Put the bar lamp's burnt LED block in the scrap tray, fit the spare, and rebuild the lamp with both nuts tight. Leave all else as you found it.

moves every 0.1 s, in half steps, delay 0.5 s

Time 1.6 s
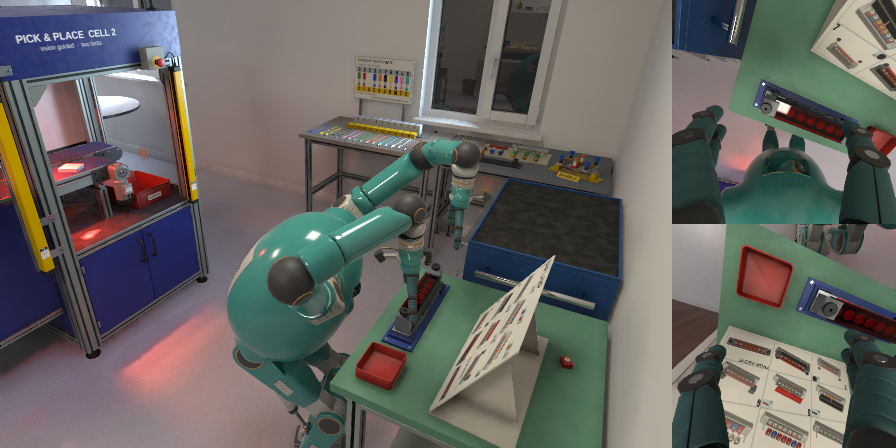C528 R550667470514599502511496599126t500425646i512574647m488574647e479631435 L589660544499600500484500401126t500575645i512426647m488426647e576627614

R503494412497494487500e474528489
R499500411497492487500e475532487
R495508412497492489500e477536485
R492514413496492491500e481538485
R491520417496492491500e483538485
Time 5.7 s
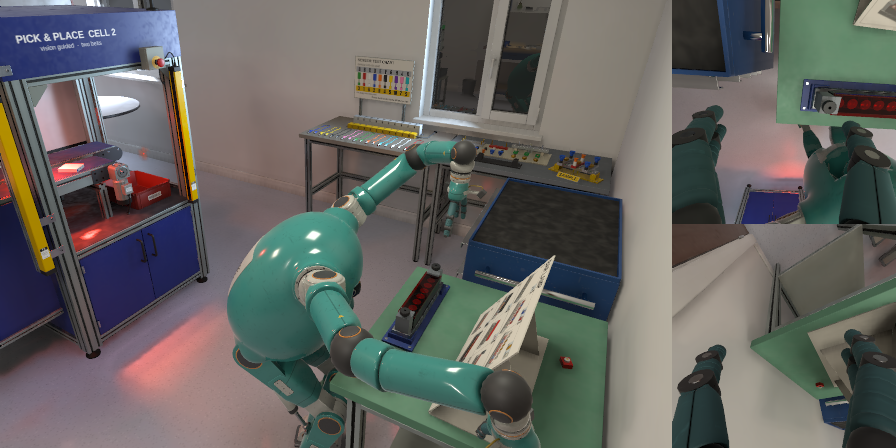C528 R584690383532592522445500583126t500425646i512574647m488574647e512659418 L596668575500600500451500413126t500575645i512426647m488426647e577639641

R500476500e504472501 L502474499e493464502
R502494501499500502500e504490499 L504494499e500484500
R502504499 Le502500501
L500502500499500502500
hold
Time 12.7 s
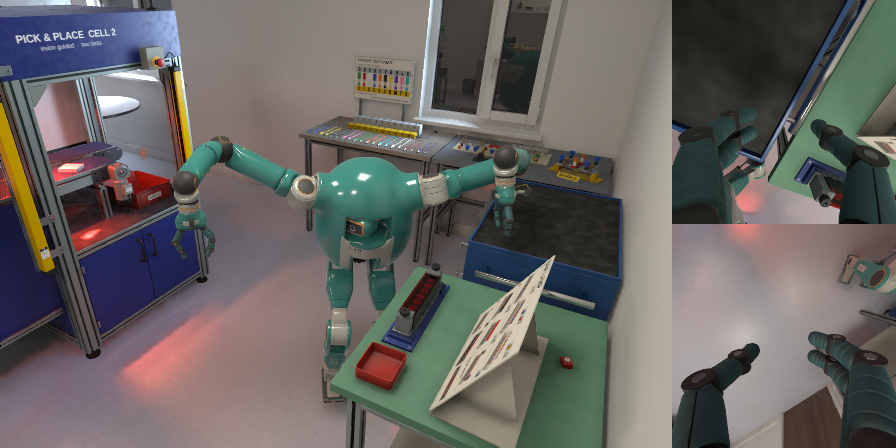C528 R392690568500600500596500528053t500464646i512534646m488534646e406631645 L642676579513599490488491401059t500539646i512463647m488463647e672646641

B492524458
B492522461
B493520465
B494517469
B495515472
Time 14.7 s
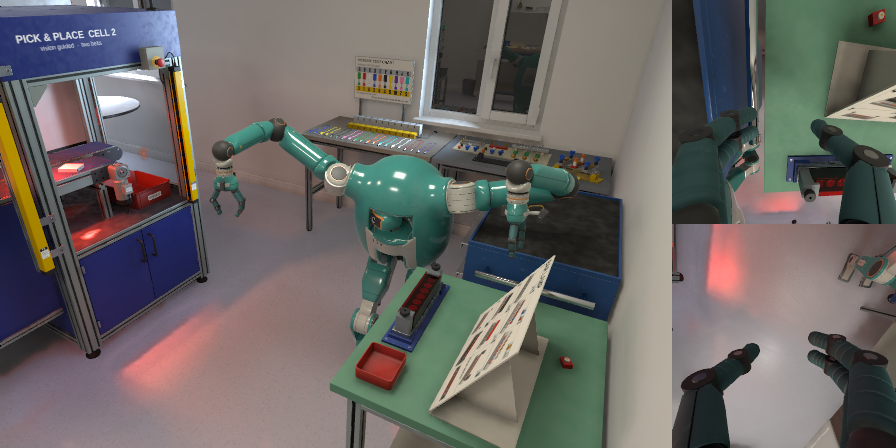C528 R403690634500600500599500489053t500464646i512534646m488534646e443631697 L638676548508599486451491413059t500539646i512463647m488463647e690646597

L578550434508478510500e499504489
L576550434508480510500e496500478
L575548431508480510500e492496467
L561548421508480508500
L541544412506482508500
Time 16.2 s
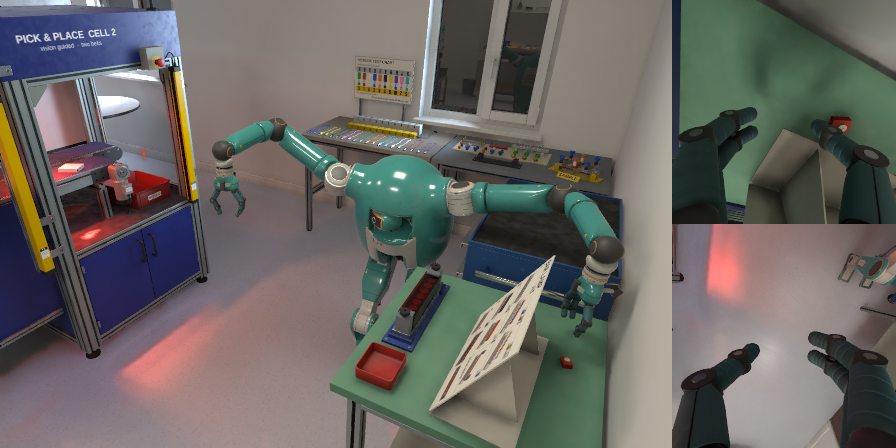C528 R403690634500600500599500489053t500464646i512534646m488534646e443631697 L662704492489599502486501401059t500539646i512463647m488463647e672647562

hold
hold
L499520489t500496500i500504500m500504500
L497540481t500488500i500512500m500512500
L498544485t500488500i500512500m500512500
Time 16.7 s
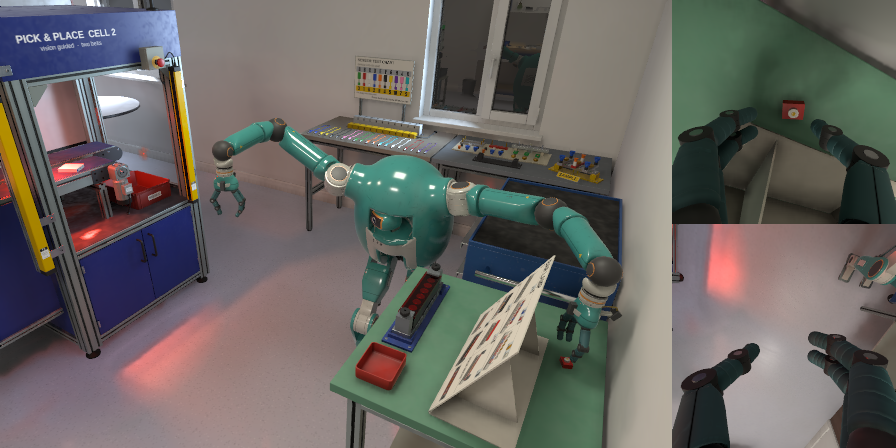C528 R403691634500600500599500489053t500464646i512534646m488534646e443631697 L654707477489599502486500401059t500539646i512463647m488463647e661649551

L500534494t500487500i500512500m500512500
L501520498t500497499i500502499m500502499
L500508500t500493498i500505499m500505499
L500502500t500498500i500502500m500502500
Lt500494499i500504500m500504500
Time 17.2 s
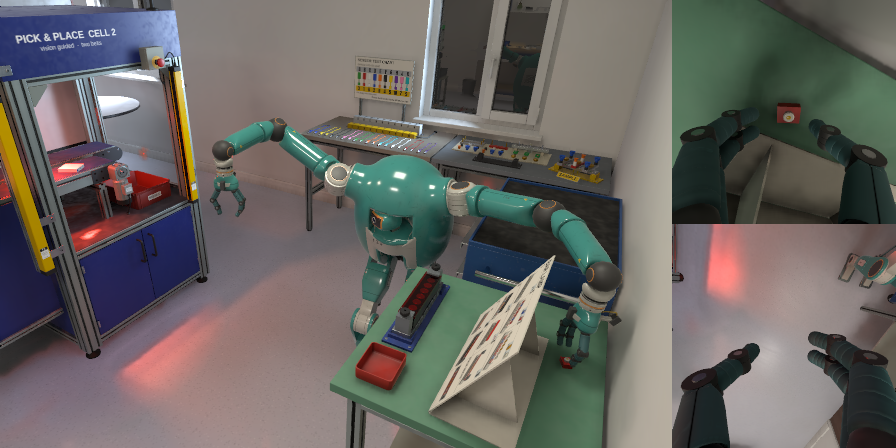C528 R403690634500600500599500489053t500464646i512534646m488534646e443631697 L654713475489599502486500401045t500532646i512469647m488469647e658652548

Lt500491497i500507498m500507498
Lt500488496i500509497m500509497
Li500509497m500509497
Lt500488496i500510497m500509497
hold
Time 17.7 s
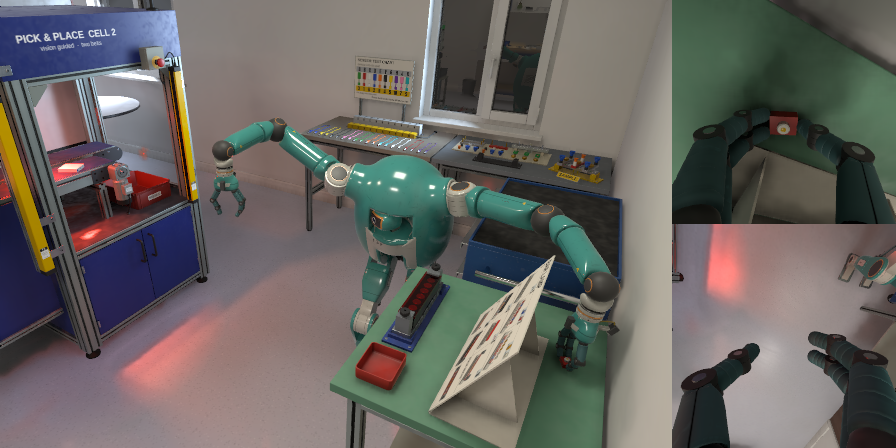C528 R403690634500600500599500489053t500464646i512534646m488534646e443631697 L654716474489599501486500401028t500522645i512477646m488477646e658653548

hold
L502480507
L507460519
L518456540500498500500
L528466564
L540474581500498500500
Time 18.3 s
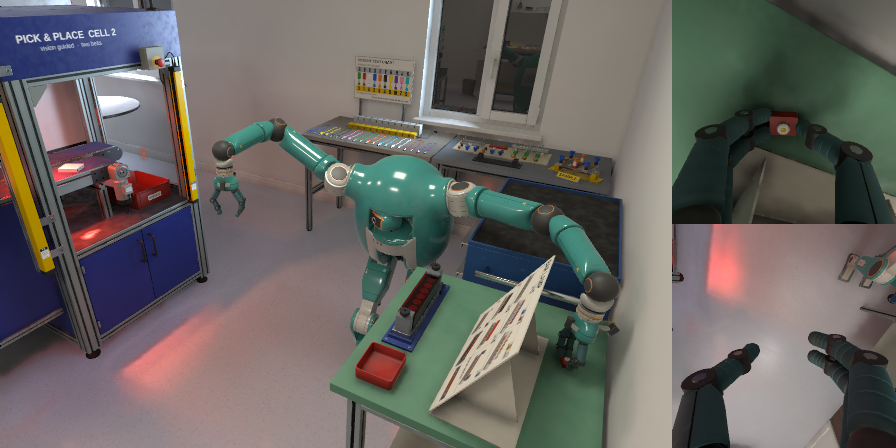C528 R403690634500600500599500489053t500464646i512534646m488534646e443631697 L654716474489599501486500401025t500521645i512478646m488479646e658653548

L548480592500498500500
L546482597502496501500
L542484598
L524484602501498502500
L501486602501496502500e543502594
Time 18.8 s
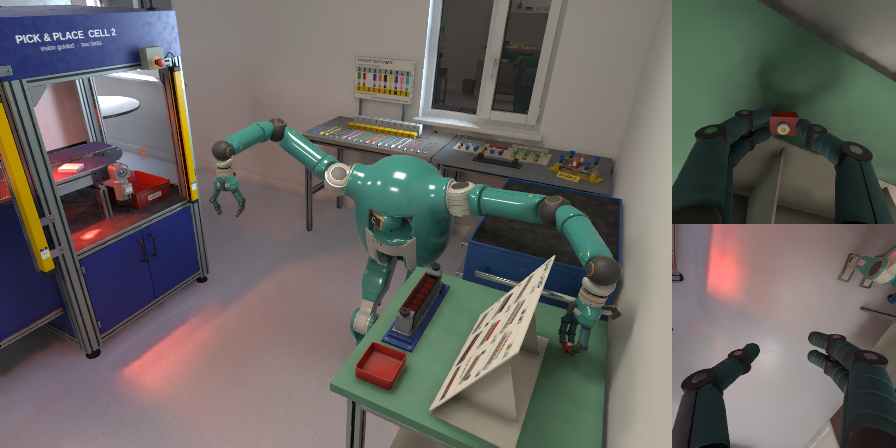C528 R403691634500600500599500489053t500464646i512534646m488534646e443631697 L658708485490599501487500401025t500521645i512479646m488479646e671647561

L470486595502496501500e532508581
L440488583502496501500e521506562
L421492570502496501500e512502540
L410492563e506504522
L407494560501496502500
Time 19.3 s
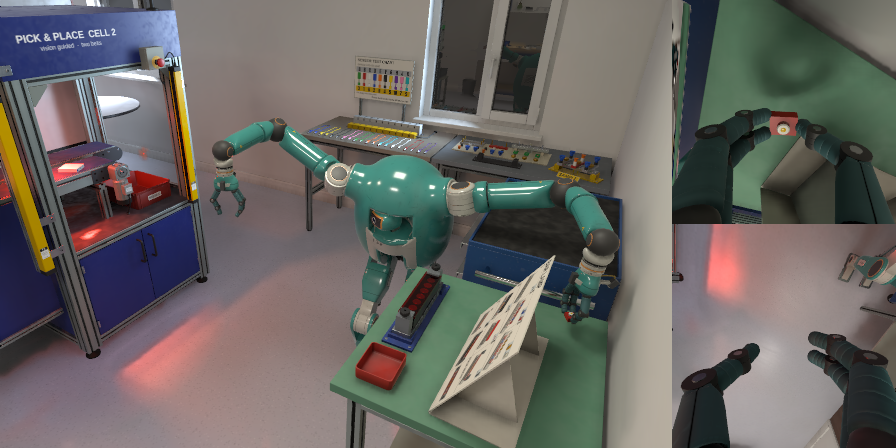C528 R403690634500600500599500489053t500464646i512534646m488534646e443631697 L668703512490599501490500400025t500521645i512479646m488479646e687645588

L408494558
L406494555501496502500
L403494551
L398498532502496501500e487498447
L394502509502496501500
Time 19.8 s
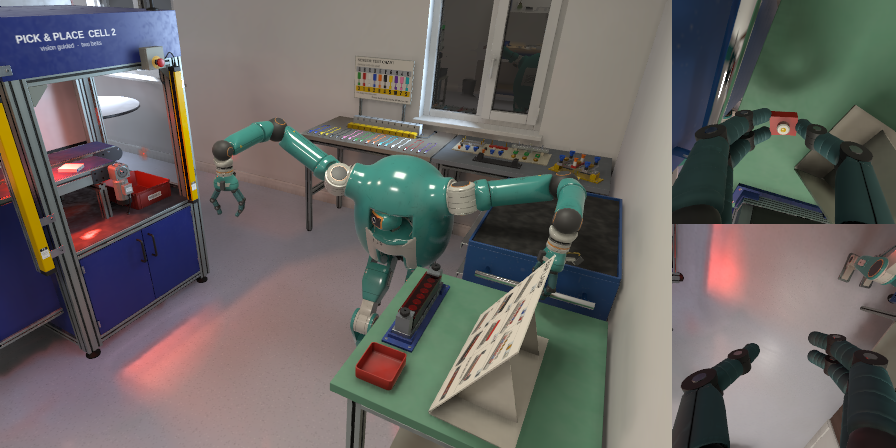C528 R403691634500600500599500489053t500464646i512534646m488534646e443631697 L650701533490600500494500400025t500521645i512479646m488479646e690646599

L399508475
L408512450501498502500
L414514433499496502500
L422516427
L426524428500498500500
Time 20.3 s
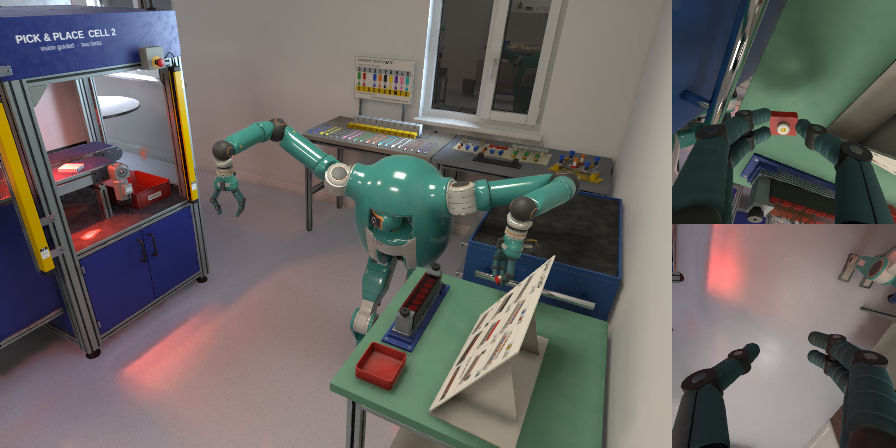C528 R403690635500600500599500489053t500464646i512534646m488534646e443630697 L624700545491600500498500400025t500521645i512479646m488479646e687644589

L435536435
L459552460
L486558484
L501548498498498501500e499504498
L501530502
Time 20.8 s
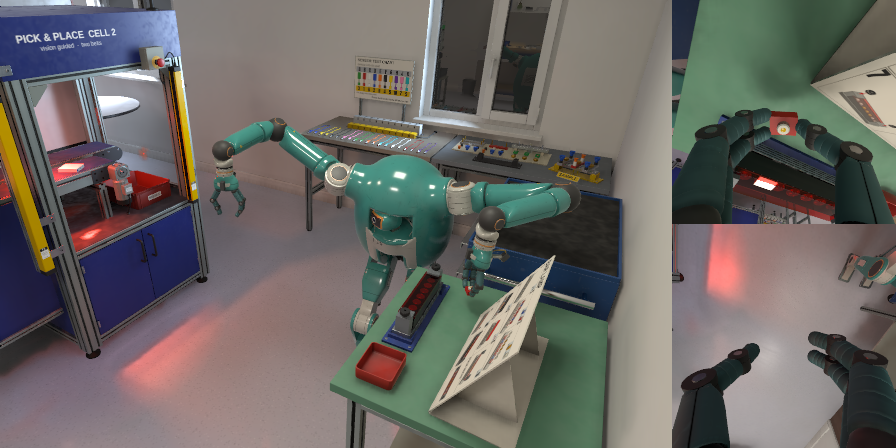C528 R403690634500600500599500489053t500464646i512534646m488534646e443630697 L601703530490600501500501400025t500521645i512479646m488479646e671644562

L500512500
hold
hold
R506498479500502500500 Lt500494498i500505499m500504499
R511496453500504500500 Lt500499500i500501500m500501500
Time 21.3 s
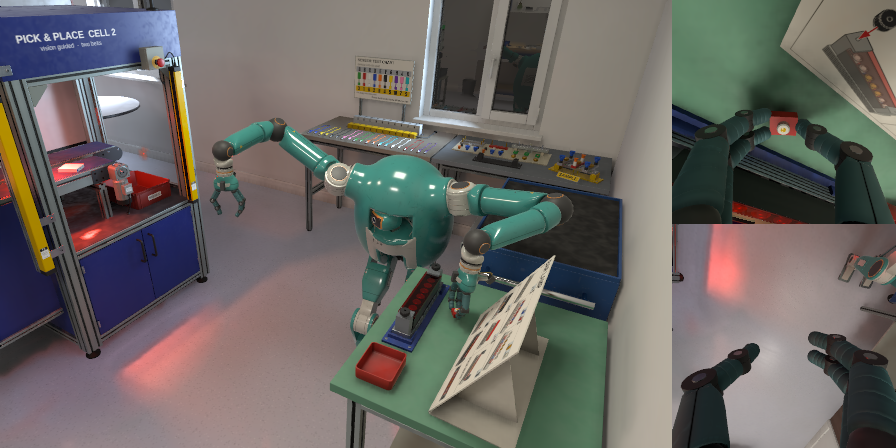C528 R403690634500600500599500489053t500464646i512534646m488534646e443631697 L593716522490600501501501400025t500521645i512479646m488479646e665647555

R518494426500508500500 Lt500501500i500498500m500499500
R523492407500510500500 L500498500t500503500i500497500m500497500
R526492397500510500500 L500478500t500504500i500496500m500496500
R526492397500510500500 L498452499500504500500t500509500i500492500m500492500
R524490397500512500500 L489426503497526495500t500511500i500490500m500490500
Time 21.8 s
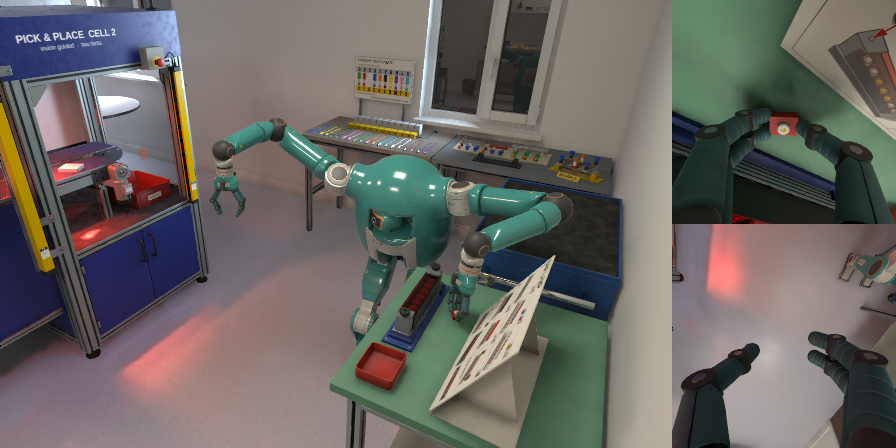C528 R404690631500600500599500488053t500464646i512534646m488534646e441632695 L593716522490600500501500400026t500521645i512478646m488478646e665647555

R524490395500512500500e469562392 L478410511496550491500
R529490394500510500500e484546390 L464404517497574489500t500505500
R535490400499510502500e497524396 L457412521497590489500
R556490416499514502500e507498421 L452434524496600491500
R578486440498516499500e509482451 L449460528498604493500
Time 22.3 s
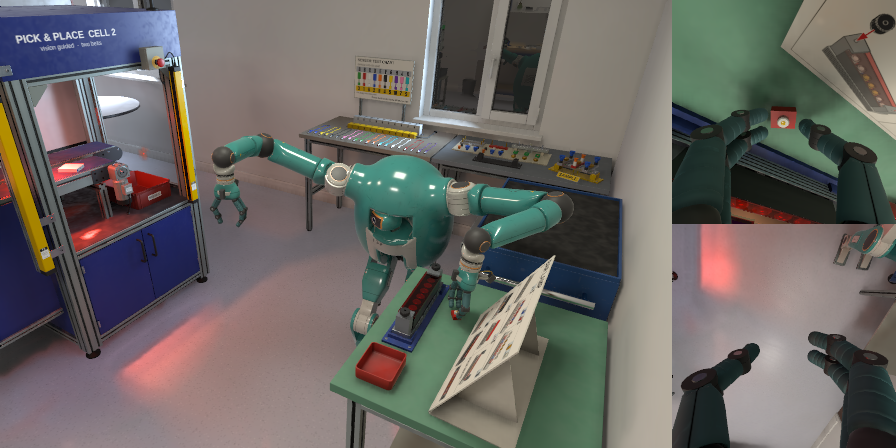C528 R410688606500600500598500479053t500464646i512534646m488534646e428648673 L593709523491600500498500400040t500529645i512472646m488472646e665645556

R596486474498514499500e507476481 L448482530501604496500
R603490501500514500500e504480499 L447490529500606500500
R605490516500514500500 L445494529502606501500
R606490522501514498500 L444494530502606501500e456498480
R601488523499512498500 L445492529500606500500
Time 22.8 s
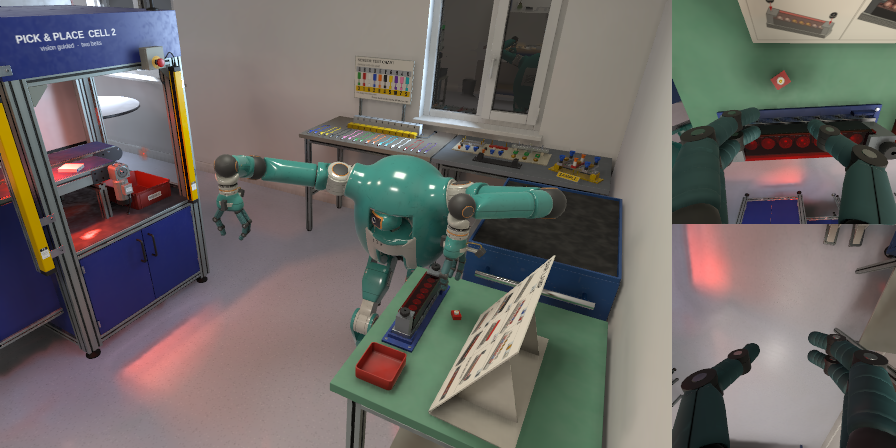C528 R421685580500600500595500468053t500464646i512534646m488534646e427652649 L583688528500600500428499431052t500535645i512466646m488466646e653639549

R596490520499512498500e506480491 L447494529500606500500
R578494517501510498500e507480489 L447496529500608500500
R555494513501506498500 L447494529500608500500
R529498508 L444492530500608500500
R510500503501502498500 L446494531500604500500
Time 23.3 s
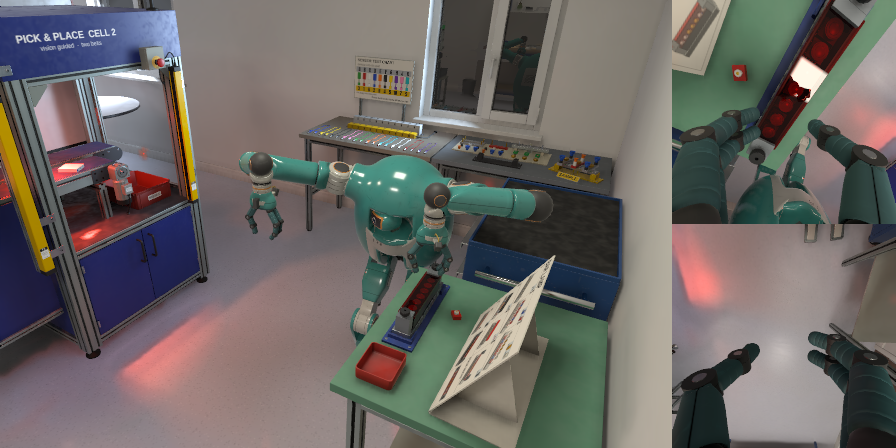C528 R449682581499600500590501456053t500464646i512534646m488534646e428648648 L568685536500600500403500523053t500535645i512466646m488466646e640639543

L447494529500604500500e442504491
R500500500501500498500 L447494529500606500500e442504493
L447494529500608500500e439508494
R498500499 L447494529500606500500e442494501
L447494529500606500500e445486506
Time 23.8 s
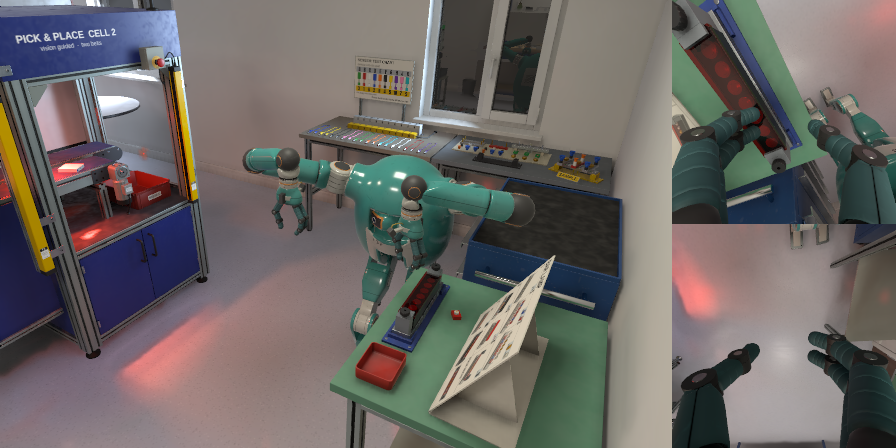C528 R465680584499600500587500450053t500464646i512534646m488534646e429645646 L553683544500600500467500594053t500535645i512466646m488466646e625641538

L445492529500606500500e441498505
L447494529500604500500e439508504
L449494528500598500500
L461494521500578500500
L473498515500556500500
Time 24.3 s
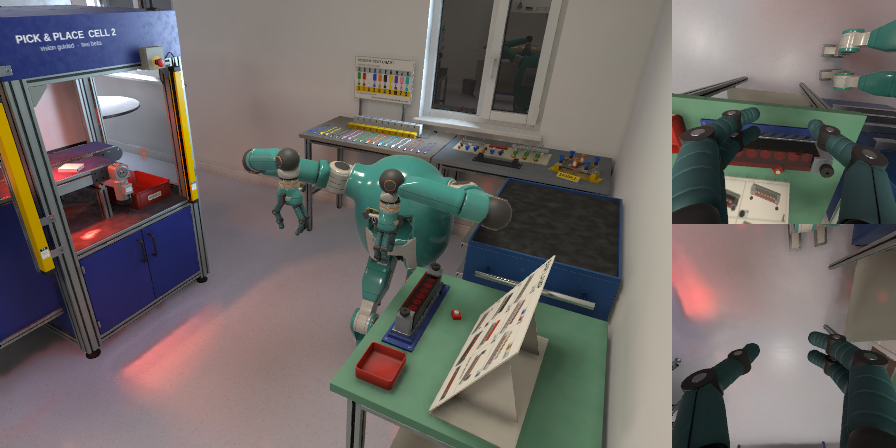C528 R465680584500600500587500450053t500464646i512534646m488534646e429645646 L539682552500600500561500579053t500535645i512466646m488466646e609640538

L488500507500530500500
hold
L500500500
hold
hold
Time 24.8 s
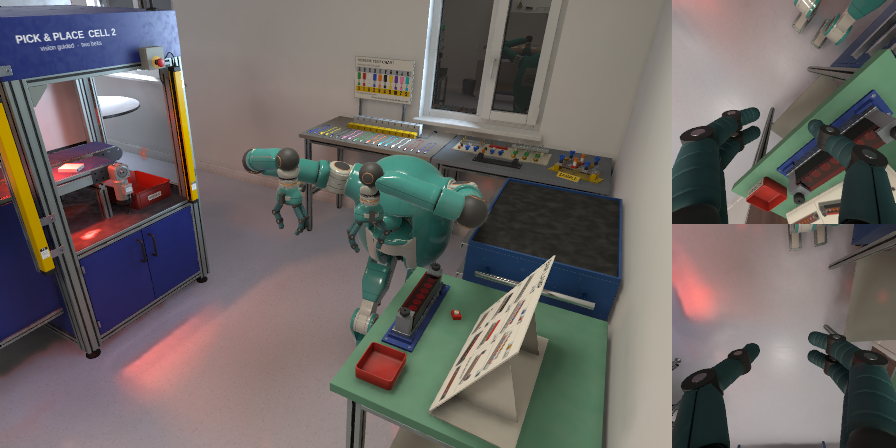C528 R465680584500600500587500450053t500464646i512534646m488534646e429645646 L526680559500600500600500506053t500535645i512466646m488466646e595643539

B500498504
B501495510
B502492517
L498500499 B503489523
B504485530
B505482537
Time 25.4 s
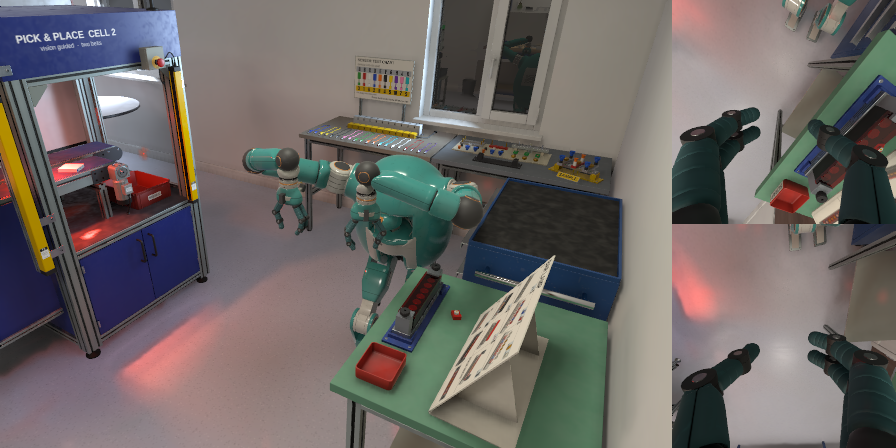C528 R465680584500600500587500450053t500464646i512534646m488534646e429645645 L526680559500600500600500498053t500535645i512466646m488466646e594643539

B506479543
B507477548
B507475554
B508472559
B509470564
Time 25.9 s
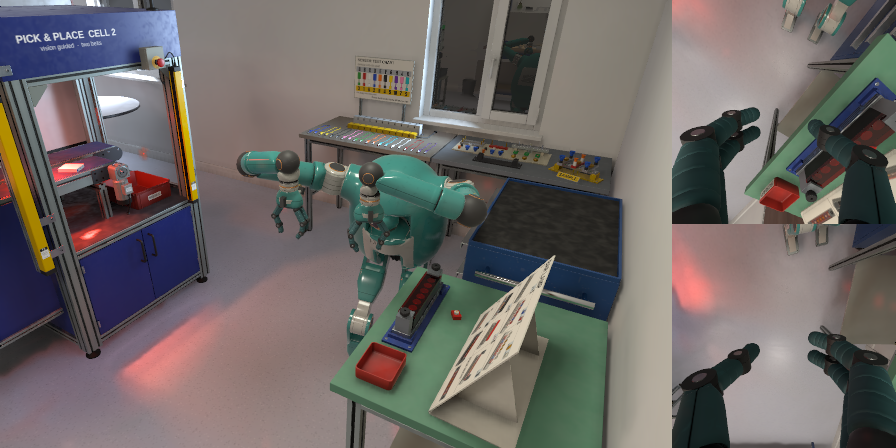C528 R466680575500600500591500459053t500464646i512534646m488534646e424645633 L528680557500600500600500508053t500535645i512466646m488466646e599643543

B510468567
B510466571
B511465575
B511464578
B512463579
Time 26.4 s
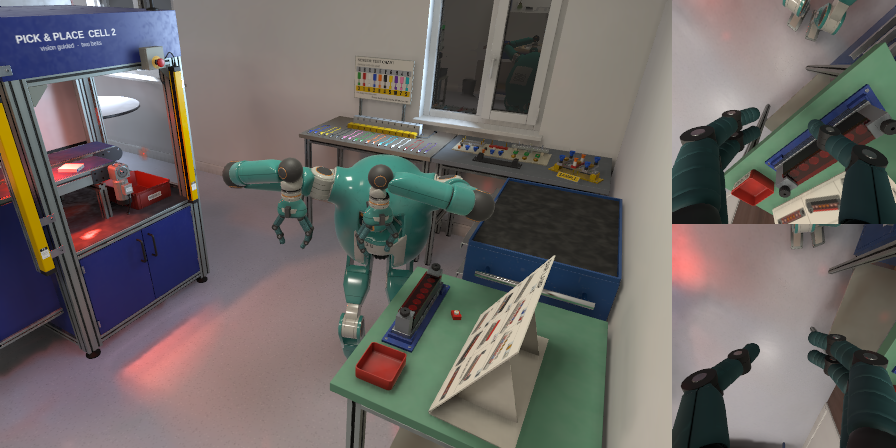C528 R470680557500600500598500479053t500464646i512534646m488534646e417645604 L536680552500600500596500529053t500535645i512466646m488466646e607643553

B512462580
B512461581
B512461581
B512462581
B512462581
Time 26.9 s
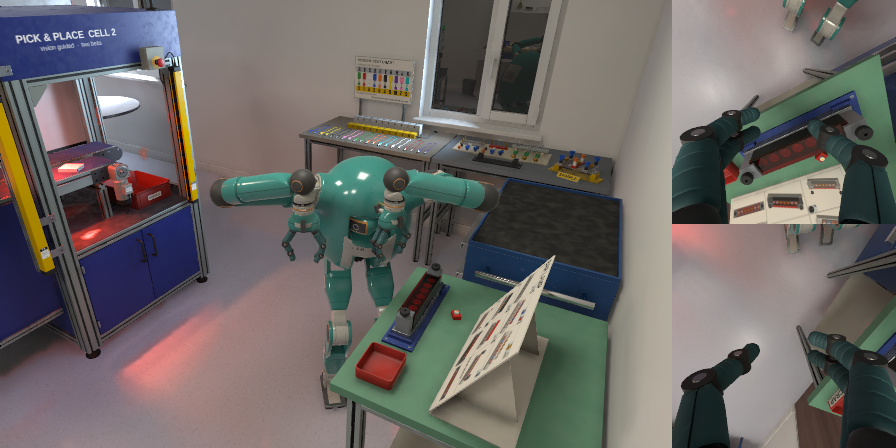C528 R483680534500600500600500507053t500464646i512534646m488534646e419645565 L547680548500600500584500555053t500535645i512466646m488466646e615643569

B512463579
B511464576
B511465574
B510467571
B510468567
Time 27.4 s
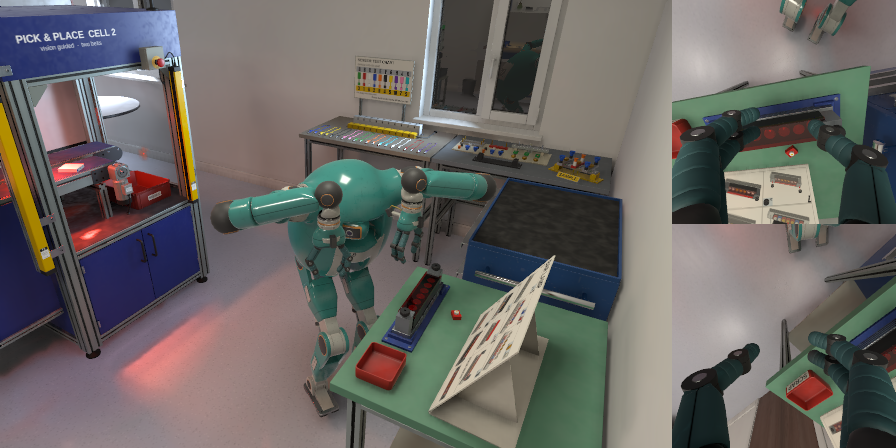C528 R502680514500600500593500537053t500464646i512534646m488534646e432645524 L559680547500600500563500577053t500535645i512466646m488466646e618643588

B509470562
B508473557
B507476552
B506478547
B505481541
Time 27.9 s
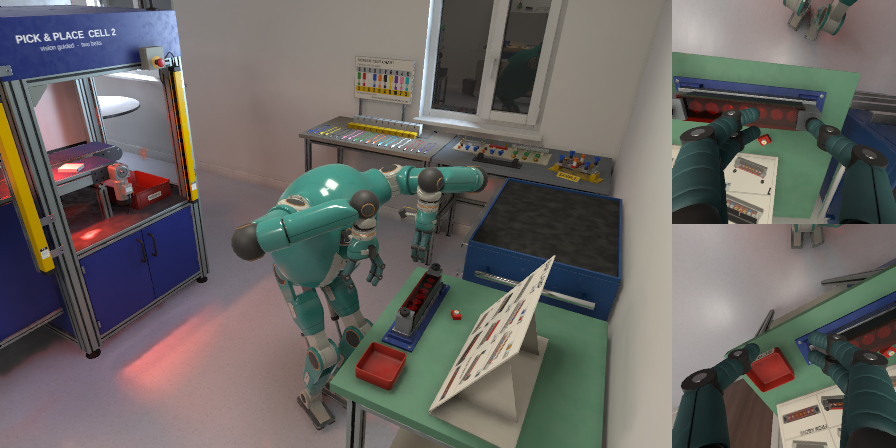C528 R524680502500600500579500561053t500464646i512534646m488534646e454645493 L570680549500600500540500592053t500535645i512466646m488466646e615643605

B504483535
B503486528
B503490521
B502493515
B501496508
